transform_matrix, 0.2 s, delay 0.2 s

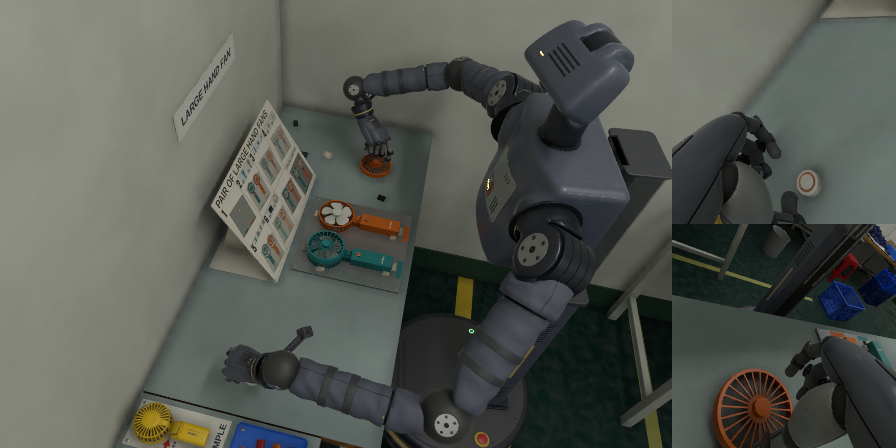R 346 -463 59, -3 3 -100, -71 71 4, 50, tips 15 0 126, 15 87 121, 6 44 74, -10 40 66, -21 39 59. L 610 298 47, 3 -1 -100, -86 50 -3, 23, tips 17 -20 106, 16 -73 108, 6 -44 74, -10 -40 66, -22 -39 60. Base. Camera 439 779 1169, 1 -64 -76, -100 -8 6
right matrix: -0.706 -0.708 -0.028 0.346 -0.708 0.705 0.030 -0.463 -0.002 0.041 -0.999 0.059; gripper: 0.050; thumb: 0.015 0.000 0.126; index: 0.015 0.087 0.121; middle: 0.006 0.044 0.074; ring: -0.010 0.040 0.066; little: -0.021 0.039 0.059
left matrix: -0.501 -0.865 0.026 0.610 -0.865 0.501 -0.013 0.298 -0.002 -0.030 -1.000 0.047; gripper: 0.023; thumb: 0.017 -0.020 0.106; index: 0.016 -0.073 0.108; middle: 0.006 -0.044 0.074; ring: -0.010 -0.040 0.066; little: -0.022 -0.039 0.060
base: 0.000 0.000 0.000

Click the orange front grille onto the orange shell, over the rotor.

right matrix: -0.706 -0.708 -0.027 0.346 -0.709 0.705 0.030 -0.464 -0.002 0.040 -0.999 0.057; gripper: 0.032; thumb: 0.016 0.012 0.114; index: 0.016 0.072 0.108; ring: -0.010 0.040 0.065; little: -0.021 0.040 0.060
left matrix: -0.501 -0.865 0.026 0.610 -0.865 0.501 -0.014 0.298 -0.001 -0.030 -1.000 0.047; index: 0.017 -0.073 0.108; middle: 0.006 -0.043 0.074; little: -0.021 -0.039 0.060
